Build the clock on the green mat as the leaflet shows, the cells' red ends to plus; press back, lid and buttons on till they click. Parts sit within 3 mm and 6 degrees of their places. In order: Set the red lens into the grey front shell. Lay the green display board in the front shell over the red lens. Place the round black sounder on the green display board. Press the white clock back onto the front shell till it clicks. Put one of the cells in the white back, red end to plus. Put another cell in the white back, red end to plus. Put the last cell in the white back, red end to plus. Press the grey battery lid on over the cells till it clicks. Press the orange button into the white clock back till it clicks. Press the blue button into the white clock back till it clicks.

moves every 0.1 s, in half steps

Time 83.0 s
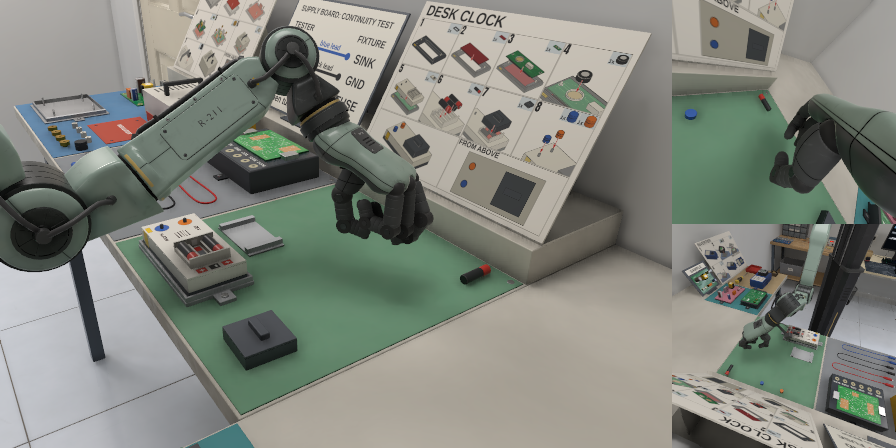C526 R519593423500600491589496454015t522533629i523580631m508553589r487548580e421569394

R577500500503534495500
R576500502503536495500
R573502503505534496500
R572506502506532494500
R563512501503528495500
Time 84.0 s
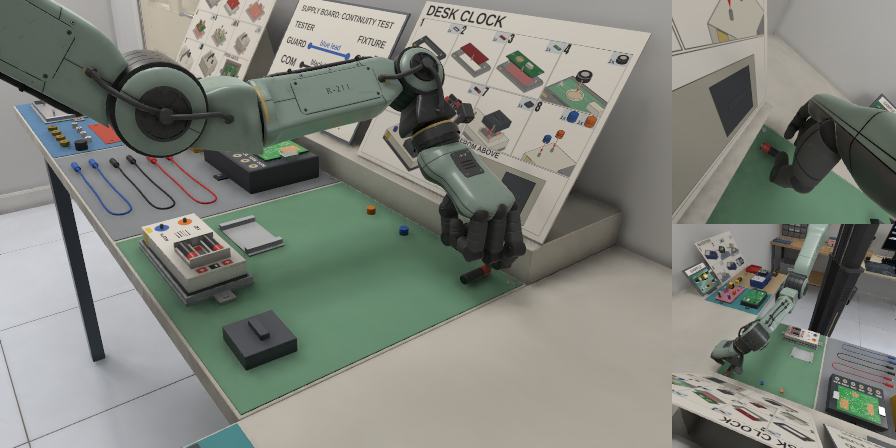C526 R550601423502600496555495417015t522533629i523580631m508553589r487548580e453541407

R503512502501502498500
hold
hold
hold
hold
hold
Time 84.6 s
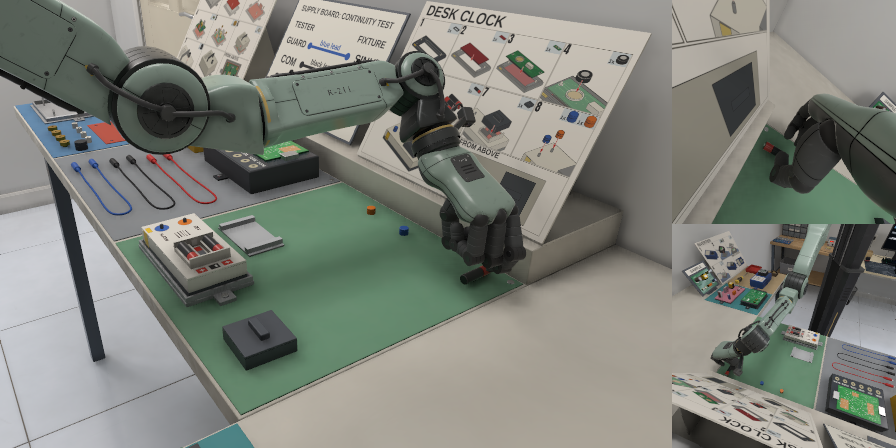C526 R551602423503600496555495417015t522533629i523580631m508553589r487548580e453541408

R500504500500502500500t500502500i501497500
R498510499t500505500i501494500
R500518500502502501500
R500522500i501494500
R500518500500502500500i501495500
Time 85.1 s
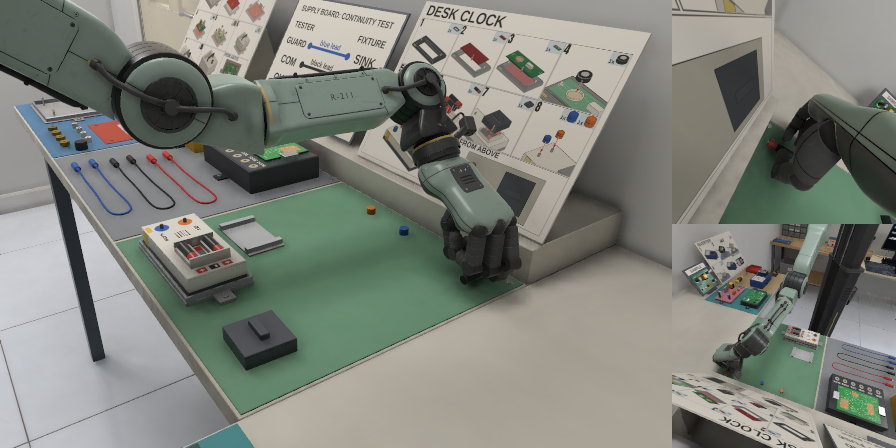C526 R551606423502600497554496416006t522538629i524573631m508553589r487548580e454539408

R498514499t500501500i501495500
Rt500502500i500495500
Rt500503500i500495500
Rt500504500i500495500
R500500500t500500499i500499499
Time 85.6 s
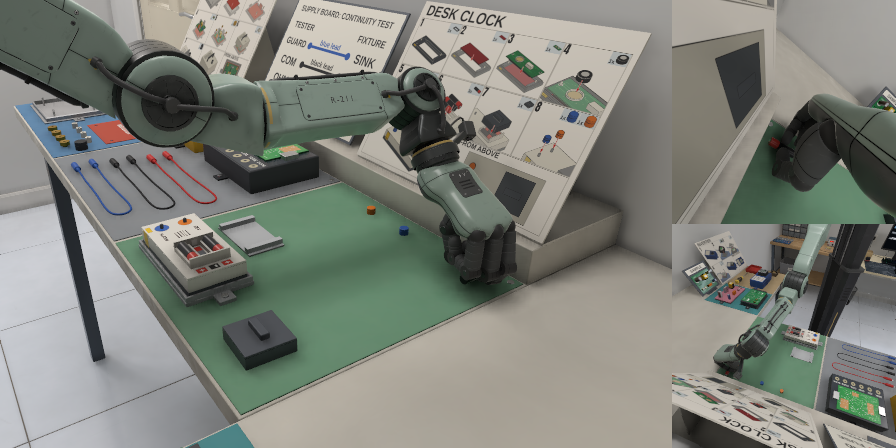C526 R551607423502600497553496415001t522540629i524567632m508553589r487548580e454539408

Rt500503498i501496497m500499499r500501499
Rt500506497i501494496m500500496r500500496
Rt501507497i502493496
Ri501493496m500500496r500500496
Rt501508497i501492496m500500496r500500497
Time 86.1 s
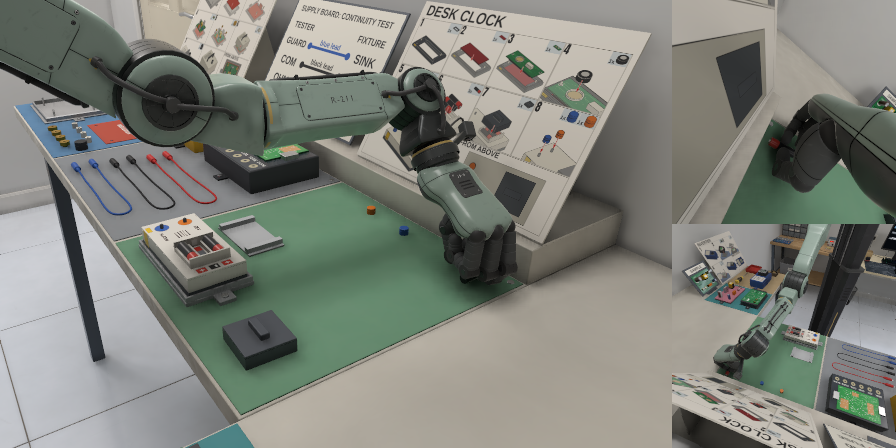C526 R550607423502600497553496415001t522540628i525567631m508553585r487548575e454539408

R496494500500498500500m500500496r500500497
R490488501500494500500m500500496r500501497
R481482500500490500500m500500496r500501497
R472472499500488500500
R467468501500486500500m500500497r500501497
